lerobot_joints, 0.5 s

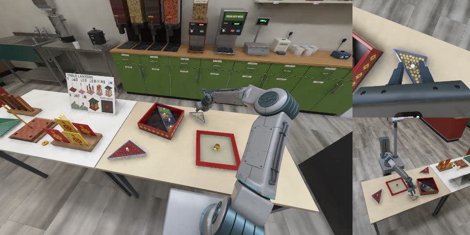R joints 24 54 47 88 -53 30 15, 726 104 942, 42 22 -88, 45 -89 0, 34. Torso joints 552. Base. Camera 4 163 1566, 70 12 -71, 17 -99 0
{"j1.pos": 24.1, "j2.pos": 54.3, "j3.pos": 47.3, "j4.pos": 88.3, "j5.pos": -53.0, "j6.pos": 30.2, "j7.pos": 15.3, "grip.pos": 31, "t1.pos": 551.7, "forward.pos": 0.0, "left.pos": 0.0, "turn_left.pos": 0.0}

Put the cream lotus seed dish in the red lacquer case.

{"j1.pos": 23.5, "j2.pos": 55.3, "j3.pos": 45.9, "j4.pos": 88.3, "j5.pos": -53.7, "j6.pos": 28.8, "j7.pos": 15.9, "grip.pos": 31, "t1.pos": 551.6, "forward.pos": 0.0, "left.pos": 0.0, "turn_left.pos": 0.0}
